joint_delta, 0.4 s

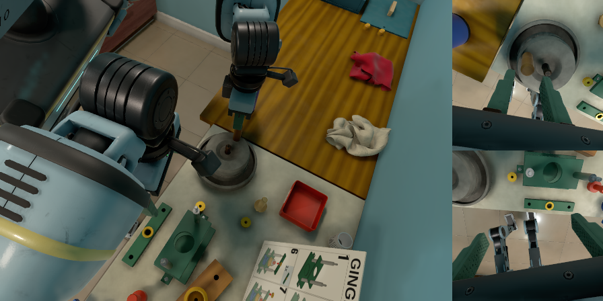R joints 150 42 -88 119 -63 97 -100, 402 -159 254, 0 0 -100, 0 -100 0, 110. L joints 137 21 -91 95 102 -93 74, 508 58 175, 1 0 -100, -1 -100 0, 34. Torso joints 299. Base. Camera 512 -309 665, -3 48 -87, 98 20 8

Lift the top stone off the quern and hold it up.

L460503481511460531504500 B500500500
